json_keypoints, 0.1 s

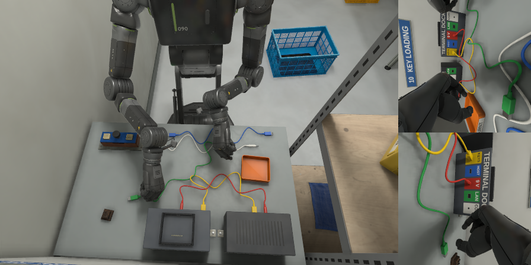R 613 -184 61, 38 -58 -71, 83 56 -1, 13, tips 15 27 125, 15 66 126, 6 44 74, -10 40 66, -22 39 60. L 457 136 61, 32 61 -73, -90 43 -3, 13, tips 15 -27 125, 15 -67 126, 6 -44 74, -10 -40 66, -21 -39 60. Base. Camera 802 29 901, -46 -2 -89, 0 100 -3
{"right": {"points": [566.7, -114.0, 146.9, 598.9, -193.5, 61.4, 626.7, -174.9, 61.1], "thumb": [15.2, 26.5, 124.5], "index": [15.1, 66.5, 125.7], "middle": [6.2, 43.6, 74.2], "ring": [-10.2, 40.1, 66.2], "little": [-21.7, 38.9, 59.7]}, "left": {"points": [418.7, 63.4, 148.2, 442.0, 143.5, 60.5, 471.4, 129.4, 61.5], "thumb": [15.0, -27.4, 124.8], "index": [14.9, -66.7, 125.7], "middle": [6.4, -43.5, 74.2], "ring": [-9.8, -39.9, 65.9], "little": [-21.0, -38.7, 59.8]}, "base": [0.0, 0.0, 0.000]}

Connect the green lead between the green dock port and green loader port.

{"right": {"points": [575.4, -130.4, 140.9, 597.3, -211.5, 53.5, 627.5, -196.9, 54.0], "thumb": [15.4, 26.5, 124.5], "index": [14.9, 66.9, 125.7], "middle": [6.1, 43.5, 74.2], "ring": [-10.3, 40.5, 65.6], "little": [-21.4, 38.9, 59.9]}, "left": {"points": [409.0, 43.6, 142.4, 417.2, 125.1, 53.3, 448.6, 116.7, 54.4], "thumb": [15.2, -27.4, 124.8], "index": [14.7, -66.5, 125.6], "middle": [6.3, -43.7, 74.4], "ring": [-9.9, -40.7, 64.9], "little": [-20.7, -38.6, 59.8]}}
